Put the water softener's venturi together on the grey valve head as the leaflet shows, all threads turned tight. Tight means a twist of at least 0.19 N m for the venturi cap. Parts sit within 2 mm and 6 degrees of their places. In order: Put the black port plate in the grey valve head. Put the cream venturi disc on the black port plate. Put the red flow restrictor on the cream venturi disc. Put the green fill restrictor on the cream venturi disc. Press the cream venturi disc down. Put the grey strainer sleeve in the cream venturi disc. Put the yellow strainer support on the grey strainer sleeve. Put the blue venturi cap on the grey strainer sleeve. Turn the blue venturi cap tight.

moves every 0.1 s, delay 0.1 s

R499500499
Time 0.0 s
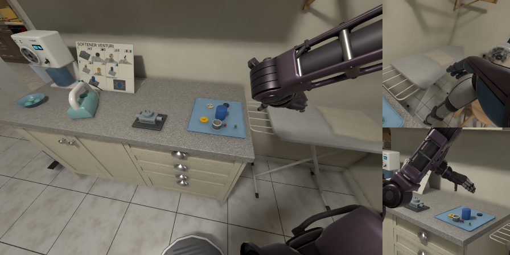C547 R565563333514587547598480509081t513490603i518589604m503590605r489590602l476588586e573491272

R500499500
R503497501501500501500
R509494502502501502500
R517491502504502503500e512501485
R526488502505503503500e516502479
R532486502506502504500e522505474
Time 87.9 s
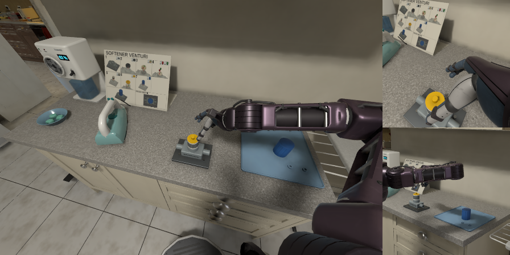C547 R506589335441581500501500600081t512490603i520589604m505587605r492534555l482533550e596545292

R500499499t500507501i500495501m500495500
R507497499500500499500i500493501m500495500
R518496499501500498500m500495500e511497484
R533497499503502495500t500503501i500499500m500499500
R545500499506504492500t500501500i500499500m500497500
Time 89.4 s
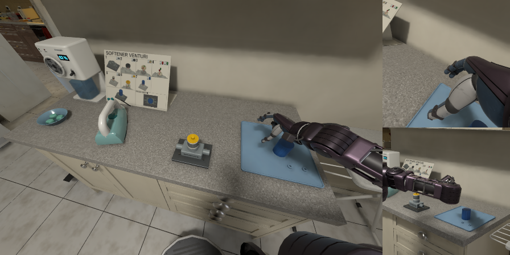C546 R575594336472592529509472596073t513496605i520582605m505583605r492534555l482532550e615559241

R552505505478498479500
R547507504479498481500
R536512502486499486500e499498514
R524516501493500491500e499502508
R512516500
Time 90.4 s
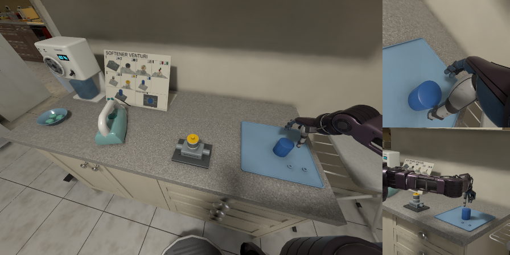C546 R600603337500600500502500600073t513496605i520582605m505582605r492534555l482532550e615555248

hold
hold
R499499501
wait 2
R498500500
hold
R498501500
R498509500
R497518500
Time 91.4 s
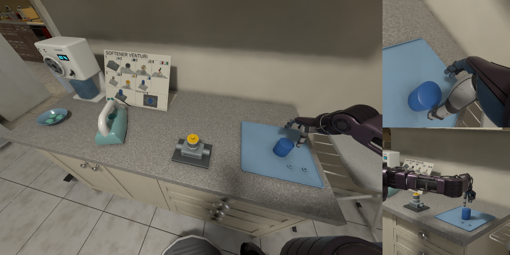C546 R599605337500600500502500600073t513496605i520582605m505582605r492534555l482532550e615555249

R497527500
R497531501
R498527500
R499518500
R499509500
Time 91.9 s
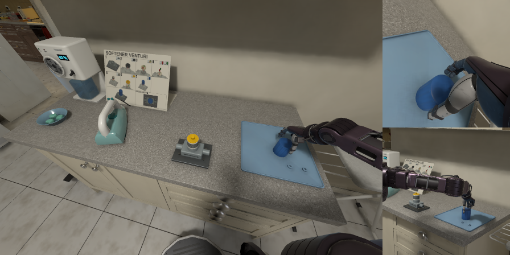C547 R599618337500600500502500600073t513496605i520582605m505582605r492534555l482532550e614555251

hold
hold
hold
Rt500505500i500495500m500495500
hold
Ri500495500m500495500
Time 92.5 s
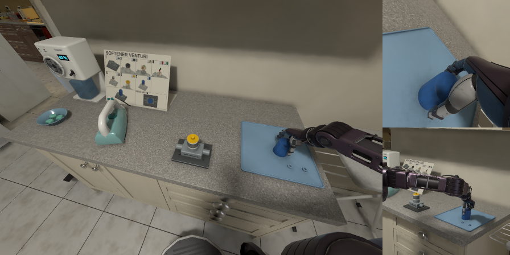C546 R599618337500600500502500600065t513501605i520577605m505578605r492534555l482532550e614555252

Rt500504500i500495500m500495500
Rt500505500i500495500m500495500
Ri500495500m500495500
Rt500504500i500495500m500495500
Rt500499500i500495500m500495500
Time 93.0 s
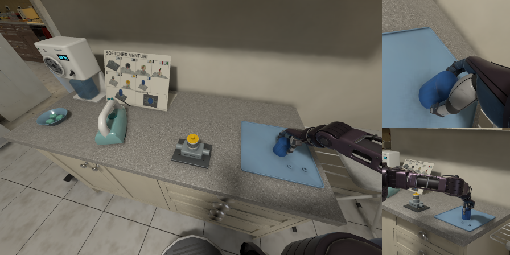C546 R599618337500600500502500600055t513504605i520571605m505572605r492534555l482532550e614555252

Rt500501500i499500500m500499500
Rt500508500i500498500m500498499l501500499
Rt501517499i499496500m500496499r500500498l501500498
Rt501521498i500491499m500492498
Rr500500497l501500498
